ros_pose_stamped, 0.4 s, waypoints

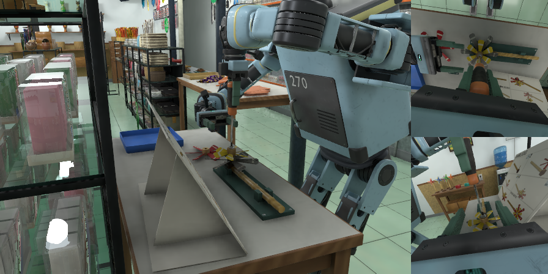R 379 -60 150, 2 100 0, 100 -2 0, 70. L 372 2 241, 2 1 -100, 12 99 1, 29. Base. Camera 800 932 432, -32 -90 -29, -94 34 -2
right_pose: {position: {x: 0.3787, y: -0.0603, z: 0.1504}, orientation: {x: -0.504, y: -0.495, z: -0.507, w: 0.494}}
right_gripper: {position: 0.0698}
left_pose: {position: {x: 0.3720, y: 0.0018, z: 0.2405}, orientation: {x: 0.062, y: 0.998, z: 0.004, w: 0.010}}
left_gripper: {position: 0.0289}
base: {forward: 0.0000, left: 0.0000, turn_left: 0.000}

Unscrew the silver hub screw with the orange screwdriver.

right_pose: {position: {x: 0.3791, y: -0.0604, z: 0.1507}, orientation: {x: -0.504, y: -0.496, z: -0.507, w: 0.493}}
left_pose: {position: {x: 0.3730, y: 0.0005, z: 0.2376}, orientation: {x: -0.218, y: 0.976, z: 0.003, w: 0.010}}
left_gripper: {position: 0.0000}
base: {forward: -0.0001, left: -0.0002, turn_left: 0.000}
